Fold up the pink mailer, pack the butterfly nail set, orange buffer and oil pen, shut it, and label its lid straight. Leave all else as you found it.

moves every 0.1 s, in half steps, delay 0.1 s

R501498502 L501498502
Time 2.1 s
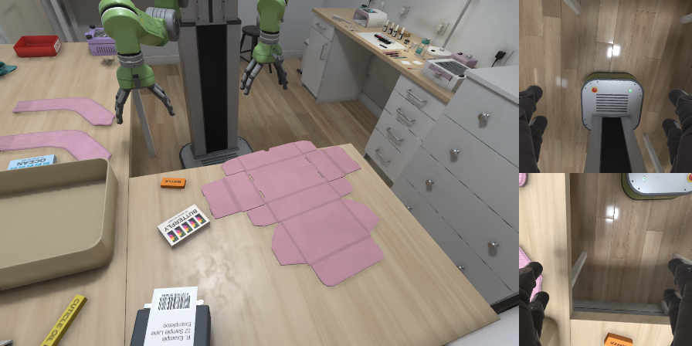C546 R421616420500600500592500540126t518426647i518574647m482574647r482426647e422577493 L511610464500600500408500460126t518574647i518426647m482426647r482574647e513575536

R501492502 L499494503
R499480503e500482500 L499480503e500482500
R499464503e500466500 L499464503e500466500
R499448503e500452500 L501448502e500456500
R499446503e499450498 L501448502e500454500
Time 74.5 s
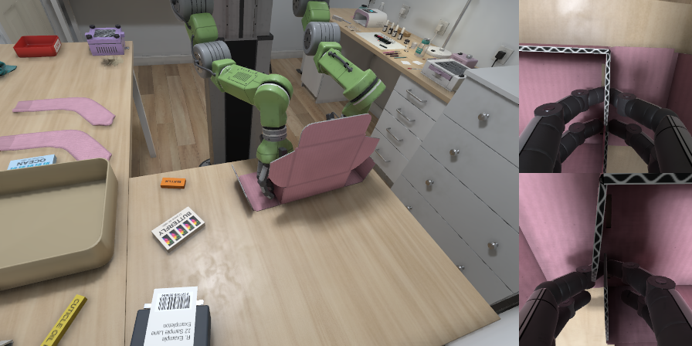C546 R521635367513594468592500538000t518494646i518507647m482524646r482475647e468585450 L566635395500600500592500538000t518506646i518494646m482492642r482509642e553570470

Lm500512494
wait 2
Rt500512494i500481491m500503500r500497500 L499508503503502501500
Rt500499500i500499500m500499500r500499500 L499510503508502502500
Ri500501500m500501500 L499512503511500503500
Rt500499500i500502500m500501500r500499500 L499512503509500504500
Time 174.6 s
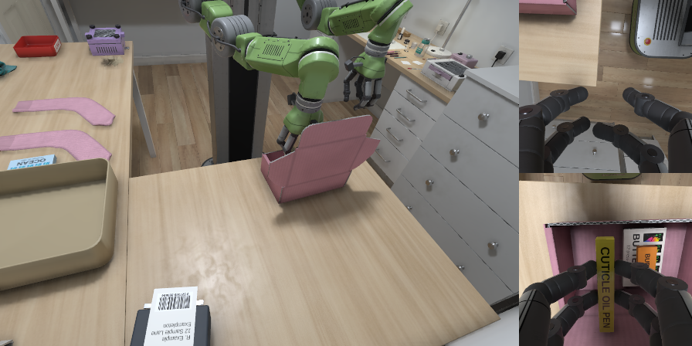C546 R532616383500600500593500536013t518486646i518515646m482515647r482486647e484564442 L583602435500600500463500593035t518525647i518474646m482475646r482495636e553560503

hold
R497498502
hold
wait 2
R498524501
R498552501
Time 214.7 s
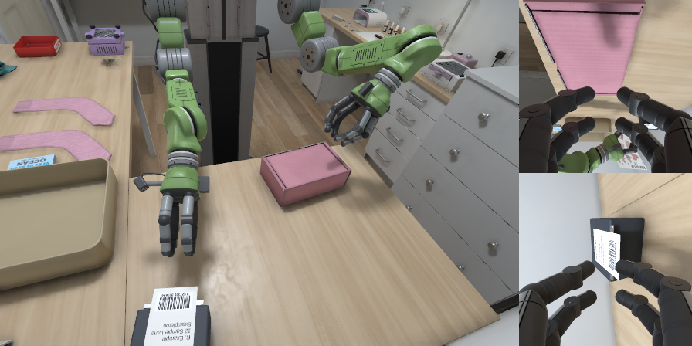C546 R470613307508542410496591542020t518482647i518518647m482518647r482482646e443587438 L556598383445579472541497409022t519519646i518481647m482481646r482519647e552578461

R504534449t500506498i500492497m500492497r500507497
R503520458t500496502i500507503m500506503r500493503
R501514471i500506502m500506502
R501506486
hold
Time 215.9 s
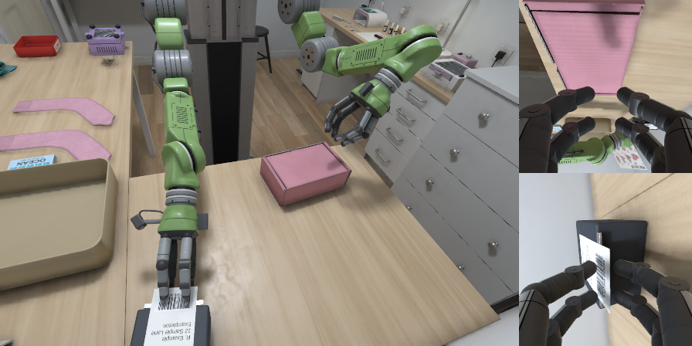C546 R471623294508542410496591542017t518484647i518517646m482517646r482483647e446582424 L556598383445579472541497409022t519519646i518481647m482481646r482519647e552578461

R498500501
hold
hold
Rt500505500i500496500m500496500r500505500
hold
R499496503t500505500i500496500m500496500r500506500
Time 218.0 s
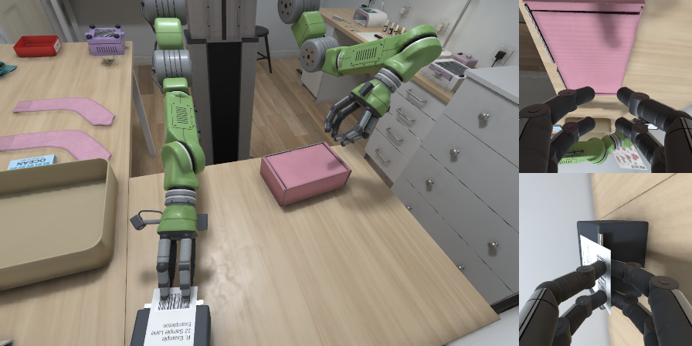C546 R471623294508542410496591542000t518494647i518508646m482508646r482494646e446582424 L556598383445579472541497409022t519519646i518481647m482481646r482519647e552578461

R499458503
R499446503
R500438507
R498430508
R505430520497498499500
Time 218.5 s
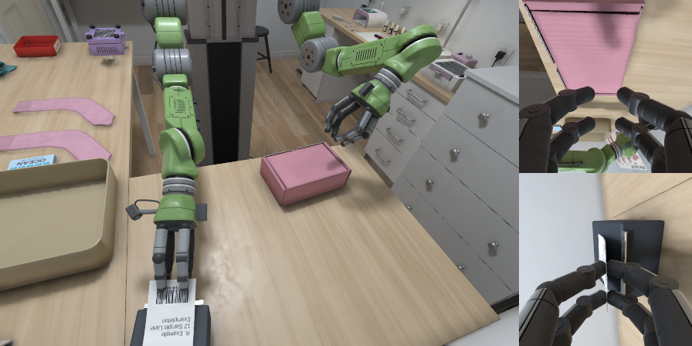C546 R471613294508543410496590543000t518495646i518508646m482507646r482495646e446582425 L556598383445579472541497409022t519519646i518481647m482481646r482519647e552578461

R519430542497496499500
R537446569497494499500
R554474593495492499500
R567500607495490499500
R573508612495488499500
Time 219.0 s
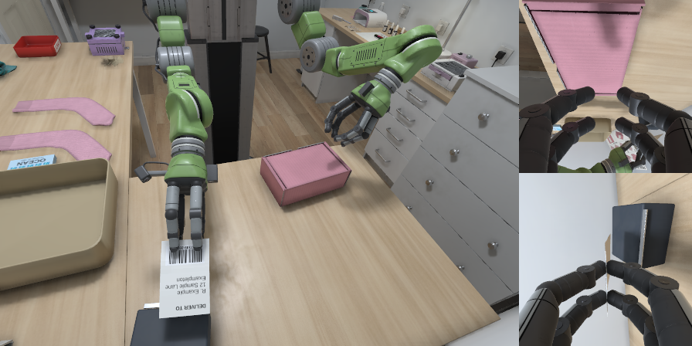C546 R478599307512541409495591540000t518495646i518508646m482507646r482495646e445584436 L556598383445579472541497409022t519519646i518481647m482481646r482519647e552578461

R573510612495488499500
R572512611493488497500
R572512611493488497500
R573512612493488497500
R573510612495488499500
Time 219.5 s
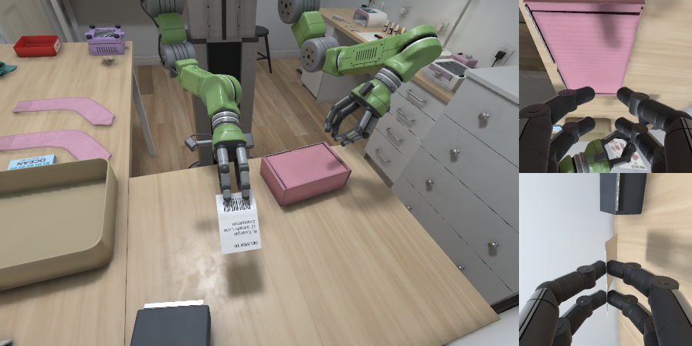C546 R496601335521536409493593535000t518495646i518508646m482507646r482495646e441589456 L556598384445579472541497409022t519519646i518481647m482481646r482519647e552578461

R573512612495488499500
R573510612493488497500
R573512612493488497500
R573512612495488499500
R572510611495488499500
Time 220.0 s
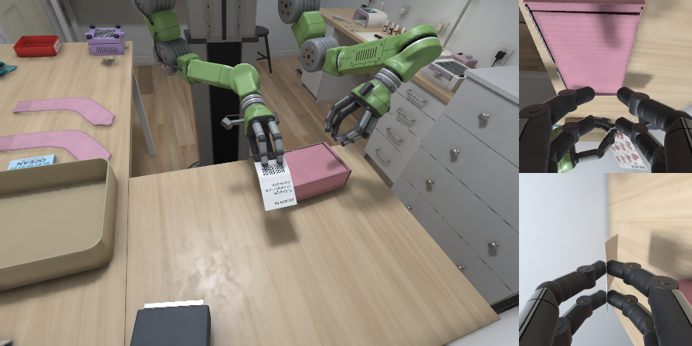C546 R515604363530531410491595530000t518495646i518508646m482507646r482495646e434591465 L556598384445579472541497409022t519519646i518481647m482481646r482519647e552578461

R566510605495488499500t500505497i500493497r500507497
R559510593495490499500
R548508576496492498500
R538506559496492498500
R525504537
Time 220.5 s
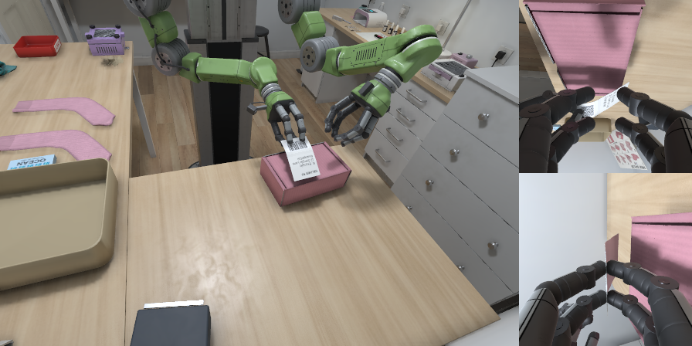C546 R531606387537527411490596525000t518495646i518507646m482507646r482495646e434591465 L556598384445579472541497409022t519519646i518481647m482481646r482519647e552578461

R510500517
hold
hold
hold
R501518502 L488506496
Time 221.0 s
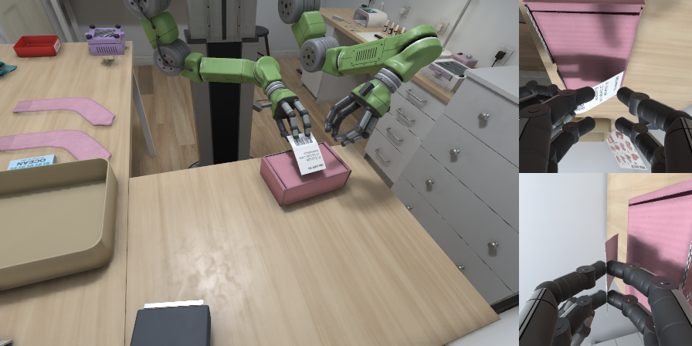C546 R534606392539526412490597524000t518495646i518507646m482507646r482495646e434591465 L556598384445579472541497409022t519519646i518481647m482481646r482519647e552578461

R504534502500498500500 L479514492
R503534501504498502500 L472518489503500501500
R498522501509500504500 L471518487
R497514502516500507500 L470518485
R498512504522500510500 L471518487500500500500
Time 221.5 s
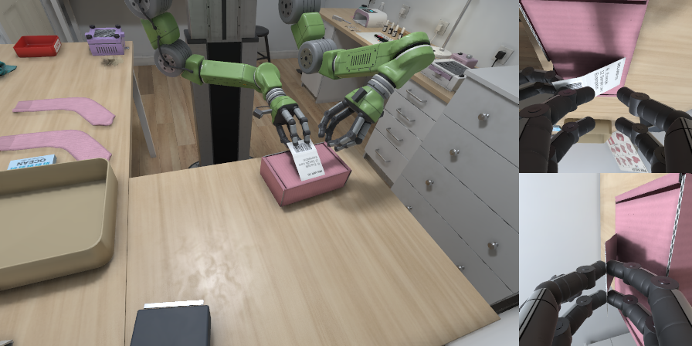C546 R535612392539529413488596526000t518495646i518507646m482507646r482495646e435592465 L551602381445579473541498409022t519519646i518481647m482481646r482519647e550580460

R498510504526500512500 L469518488
R498508504528500511500 L470520490501500502500
R497510502530500515500 L472520489
R498510501532500514500 L474518488
R500508500530500515500e532496487 L474516488502500499500
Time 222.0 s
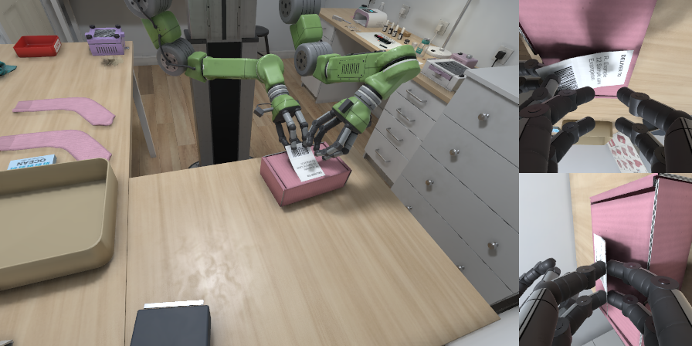C546 R534616393535551422479586547000t518495646i518507646m482507646r482495646e438590464 L544607378444579474541499409022t519519646i518481647m482481646r482519647e547582460

R500506500526500512500e530498489 L478516490
R498502501516500507500 L485524495
R498500501 L493534500
L498536504
L499532503
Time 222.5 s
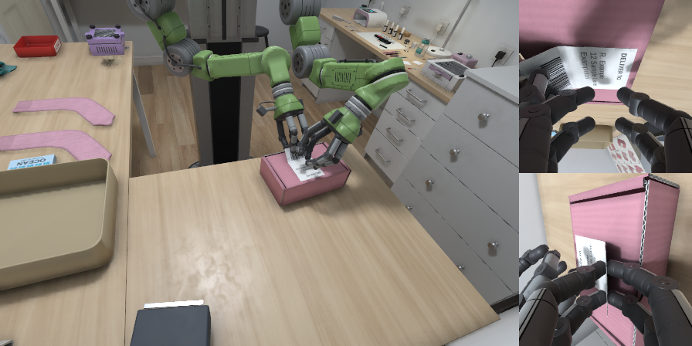C546 R534618393531567432473574561000t518495646i518507646m482507646r482495646e444589462 L540613375444579475541500409022t519519646i518481647m482481646r482519647e545584459

R499498503 L499526503
L498520501
L499520503
L498522504i500501500
L498522504t499501501
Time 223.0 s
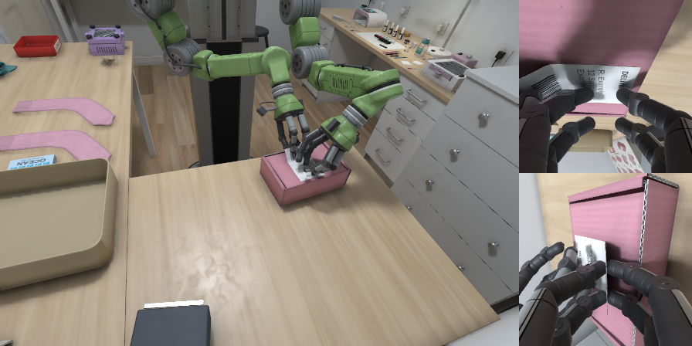C546 R534619393531567432473574561000t518495646i518507646m482507646r482495646e444589462 L540618375444579474541500409022t519518646i518480646m482481646r482519647e545585460

hold
Li500503501
L499522505
Rt500498500i500502500m500502500r500498500 Lt501502501
hold
Rt500498500 Lt501502501i500503502
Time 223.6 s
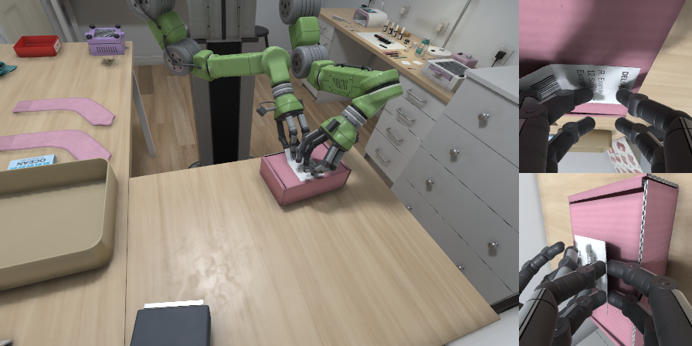C546 R534619393531567432473575561000t518495646i518508646m482508646r482494647e444589461 L540618375444579474541500409022t518518646i518480646m482481646r482519647e545585460

Rt500497500i500502500m500502500r500498500 Li500504502
Ri500502500 Lt501502501
Rt500497500r500498500
Rt500497500i500501500r500498500 Lt502502501
hold
